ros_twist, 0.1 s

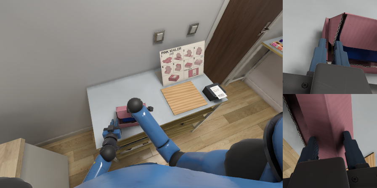R 475 -20 149, 35 1 -94, 94 0 35, 46. L 427 112 131, 89 -9 -45, -6 -99 8, 16. Base. Head -8 56. Camera 100 -10 887, 56 -8 -82, -14 -99 0

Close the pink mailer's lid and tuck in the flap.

right_twist: {linear: {x: -0.017, y: 0.001, z: -0.019}, angular: {x: -0.03, y: -0.16, z: 0.00}}
right_gripper: {position: 0.045}
left_twist: {linear: {x: 0.045, y: 0.021, z: 0.034}, angular: {x: -0.21, y: 0.53, z: -0.06}}
left_gripper: {position: 0.016}
cmd_vel: {linear: {x: 0.000, y: 0.000}, angular: {z: 0.00}}
head: {pan: 0.00, tilt: 0.00}
